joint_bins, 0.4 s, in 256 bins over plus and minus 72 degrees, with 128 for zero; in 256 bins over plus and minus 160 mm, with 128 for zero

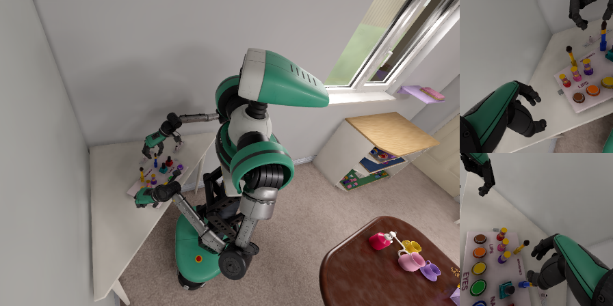R joints -13 38 -10 129 27 -66 12, 369 -193 173, 0 1 -100, 94 34 0, 30, tips 15 24 124, 24 69 126, 6 69 126, -10 40 66, -21 39 60. L joints 9 37 -42 123 16 -67 28, 374 74 151, 0 -1 -100, -90 43 0, 38, tips 15 -21 125, 24 -73 126, 6 -73 126, -10 -40 66, -21 -39 60. Torso joints 386. Base. Camera 292 571 1019, -28 -66 -70, -96 16 23

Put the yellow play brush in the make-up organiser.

done
